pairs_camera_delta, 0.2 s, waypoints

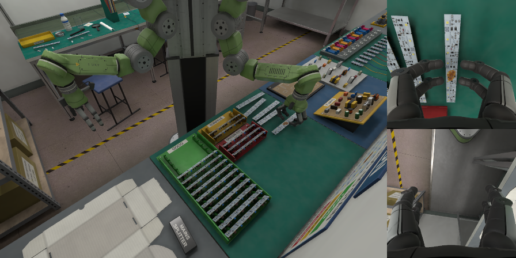R -453 -46 854, 4 67 74, 78 44 -44, 126, tips 18 -74 147, 18 74 147, -18 74 147, -18 -74 147. L 465 -41 985, 4 67 74, 62 56 -54, 28, tips 18 22 130, 18 -21 130, -18 -22 130, -18 22 131. Base. Camera 736, -4 -67 -74

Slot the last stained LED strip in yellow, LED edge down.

R: position x=+0 y=-1 z=+0 rotation rx=+0.1 ry=-0.5 rz=-0.3 | L: position x=+0 y=+10 z=+11 rotation rx=-0.3 ry=-0.2 rz=-0.2 grip=-1 thumb thumb_x=+0 thumb_y=+1 thumb_z=+0 index index_x=+0 index_y=+0 index_z=+0 middle middle_x=+0 middle_y=+0 middle_z=+0 ring ring_x=+0 ring_y=+0 ring_z=+0 | base forward=+0 left=+0 turn_left=+0.0
